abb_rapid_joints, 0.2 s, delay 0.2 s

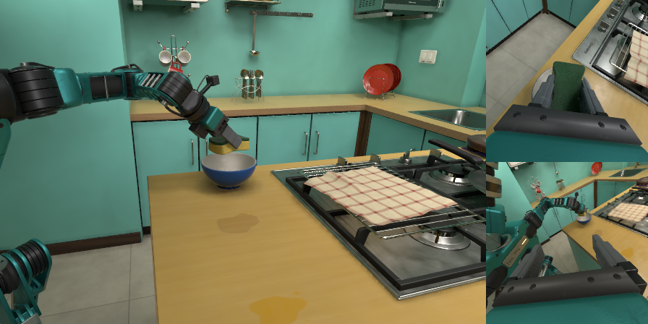R joints 74 32 -26 96 -50 89 -26, 380 -75 1280, -29 90 -32, 96 28 -8, 94. L joints 105 103 -102 132 -138 99 93, 324 542 1028, 25 69 -68, 94 -34 0, 48. Torso joints 197. Camera 742 -168 1272, -44 83 -35, 88 47 2
T_ROB_R: MoveAbsJ [73.9,32.0,-26.5,95.5,-50.0,89.1,-25.7], vmax, fine, tool0;
T_ROB_R: g_MoveTo 94.0;
T_ROB_L: MoveAbsJ [105.1,102.5,-102.0,131.6,-137.6,99.5,93.5], vmax, fine, tool0;
T_ROB_L: g_MoveTo 48.0;
Set_torso [197.1];

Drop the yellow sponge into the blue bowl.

T_ROB_L: MoveAbsJ [102.7,102.6,-104.5,131.8,-140.1,96.8,96.4], vmax, fine, tool0;
T_ROB_L: g_MoveTo 45.2;
